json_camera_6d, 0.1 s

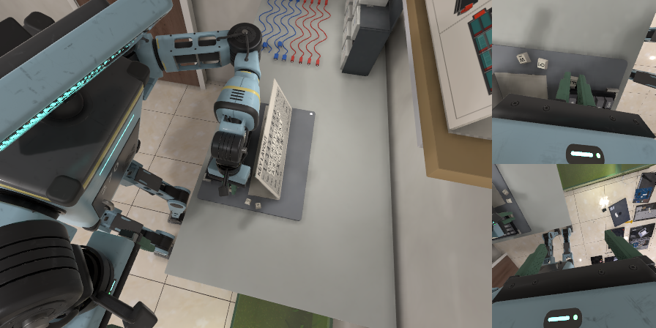R -181 192 394, 2 47 88, -24 86 -46, 110. L -49 80 788, -2 59 81, -94 -29 18, 14. Base. Camera 770, -1 -47 -88
{"right": {"position": [-0.181, 0.192, 0.394], "rotation": [0.972, 0.200, -0.126, -0.236, 0.858, -0.456], "gripper": 0.110}, "left": {"position": [-0.049, 0.080, 0.788], "rotation": [-0.338, 0.756, -0.560, -0.941, -0.286, 0.181], "gripper": 0.014}, "base": [0.000, 0.000, 0.000]}

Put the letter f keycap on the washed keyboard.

{"right": {"position": [-0.181, 0.192, 0.394], "rotation": [0.972, 0.200, -0.126, -0.236, 0.858, -0.456], "gripper": 0.110}, "left": {"position": [-0.051, 0.063, 0.765], "rotation": [-0.166, 0.795, -0.584, -0.986, -0.132, 0.100], "gripper": 0.009}, "base": [0.000, 0.000, 0.000]}
